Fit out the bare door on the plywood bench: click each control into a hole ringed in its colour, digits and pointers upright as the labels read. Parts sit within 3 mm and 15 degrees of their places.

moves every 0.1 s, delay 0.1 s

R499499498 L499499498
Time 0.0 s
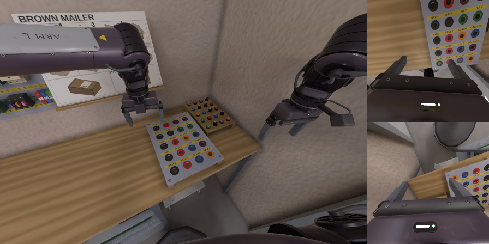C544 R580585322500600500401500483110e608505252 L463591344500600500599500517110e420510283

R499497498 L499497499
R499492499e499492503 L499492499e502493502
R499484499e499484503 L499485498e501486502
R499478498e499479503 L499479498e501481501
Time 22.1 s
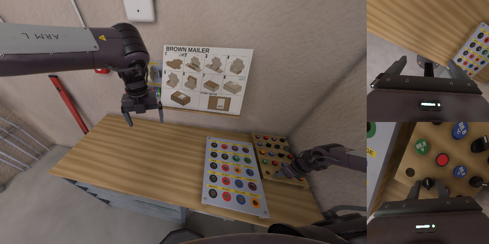C544 R634675328493598516592500539040e627553264 L463591344500600500599500517110e419510282

hold
hold
hold
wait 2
R499490499
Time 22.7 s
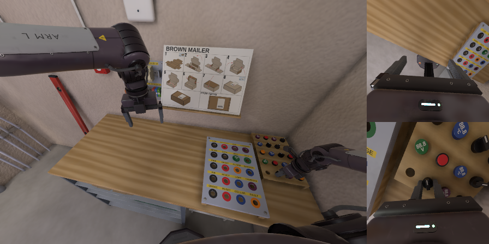C544 R634675328493598516592500539026e627553264 L463591344500600500599500517110e419510282

R499480499
R499471498
R497467498
R487471497500502500500
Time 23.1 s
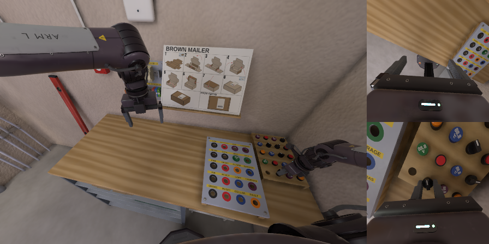C544 R633668328493598516592500539026e626546263 L463591344500600500599500517110e419510282

R474480496500503500500
R462487496500505500500
R454490495500508500500
R451492495500510500500
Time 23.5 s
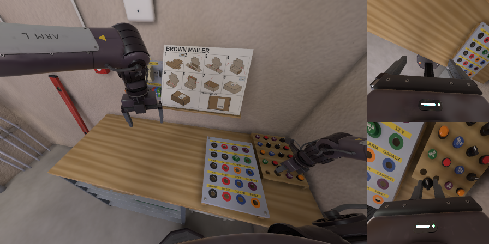C544 R623659327494598517594500534026e624537261 L463591344500600500599500517110e419510282

R451494495500510500500
R450495495500511500500
R450496495500512500500
R451497495500512501500
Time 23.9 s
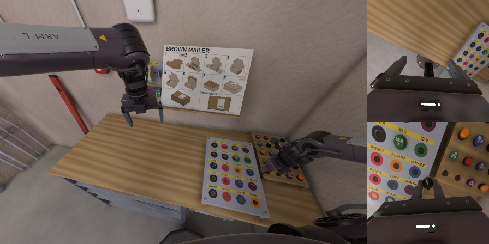C544 R599656325498598517599499517026e626540262 L463591344500600500599500517110e420510282

R451498495500512501500
R451499495500513500500
R451500494500513500500
R451501494500512500500e489573517
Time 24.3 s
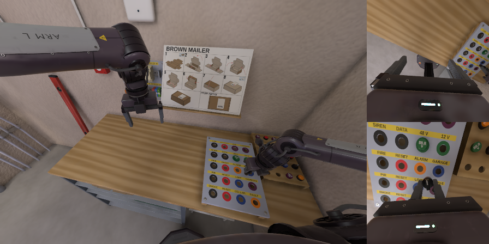C544 R580656324500598518600500500026e627554264 L463591344500600500599500517110e420510283

R452501495500511500500e480567525
R458501496500509499500e478546530
R465502496500507499500e481520533
R469502496499506500500e483502535
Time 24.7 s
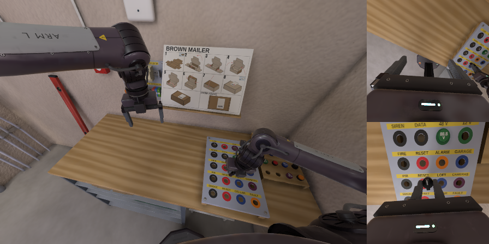C544 R560656323503598518599500483026e620579274 L463590344500600500599500517110e420510282

R469503496499506500500e481496538
R467505496500506500500e477496539
R472506496500504500500e477497532
R480506497500502500500e483497522
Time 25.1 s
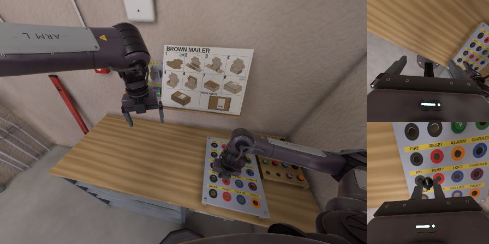C544 R544659321505598517596500474026e610579293 L463590344500600500599500517110e420510282

R489505498e491499511
R495503498500501500500e495500506
R498502498e497499504
hold
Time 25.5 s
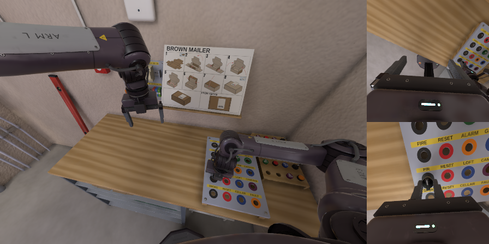C544 R541661321505598517596500472026e607578296 L463591344500600500599500517110e420510282

hold
hold
hold
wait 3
R499503499
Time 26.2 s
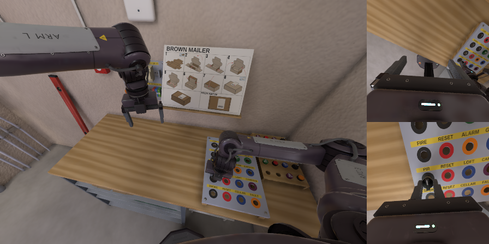C544 R540661321505599516596500472026e607578296 L463591344500600500599500517110e420510282

R500507499e499499502
R500509499e499497503
R499509499e499498503
R499511499
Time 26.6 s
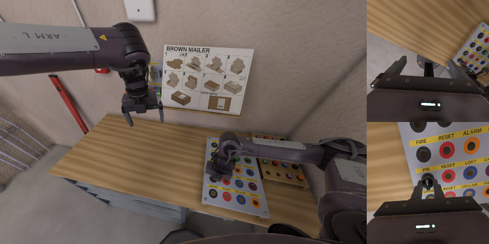C544 R541664321505599516596500472026e607577297 L463590344500600500599500517110e420510282

R499513499
R499514498
R500514498
R499511499
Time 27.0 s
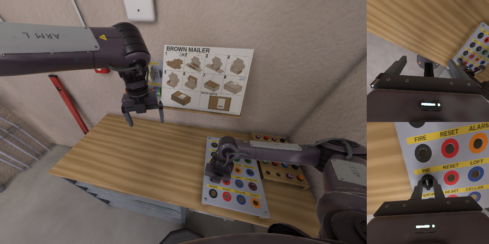C544 R541671321505599516596500472026e606580297 L463590344500600500599500517110e420510282

R499510499
R499511499
hold
hold
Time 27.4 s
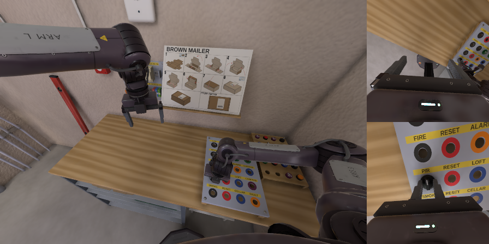C544 R541671323505598518596500472026e606580298 L463590345500600500599500517110e420510284

hold
R499506499
R500501499
R499499499
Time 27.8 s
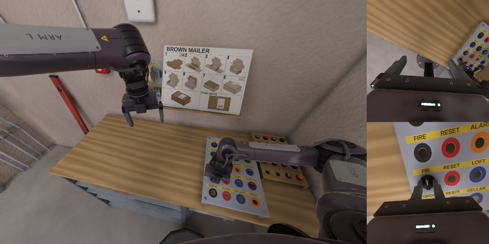C544 R541671322505598517596500472026e606580297 L463591345500600500599500517110e420510283

R499497499
hold
R499497499501500500500
hold
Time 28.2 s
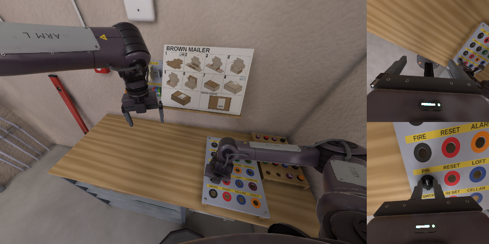C544 R541671321505599516596500472026e606580296 L463590344500600500599500517110e420510282

hold
R499499499
R499499499500500500500
hold
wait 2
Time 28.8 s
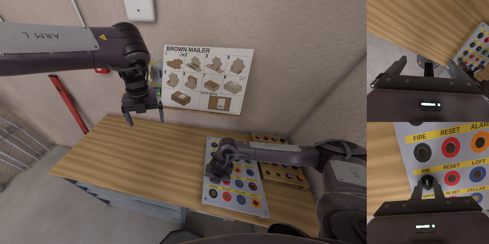C544 R541671321505599516596500472026e606580296 L463590344500600500599500517110e420510282

hold
hold
hold
R499499499500500500514
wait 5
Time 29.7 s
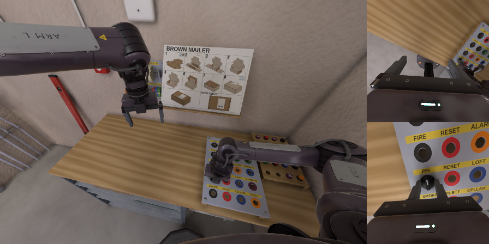C544 R540671321505599516596500472040e606580297 L463590344500600500599500517110e420510282

hold
R500495498
R500489498
R499482499501500500500
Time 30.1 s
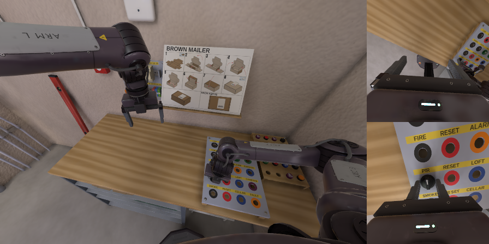C544 R541669321505599516596500472040e606579296 L463590344500600500599500517110e420510282

R499477499e500488505
R507478499
R519483500
R533489499500499500500
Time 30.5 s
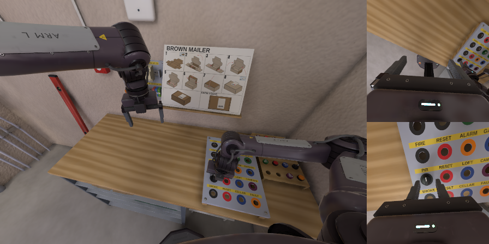C544 R545660321505598517596500472040e611573294 L463590344500600500599500517110e421510282

R544493498500498500500
R549495497500498500500
R550497497500498500500
R550498496500498500500
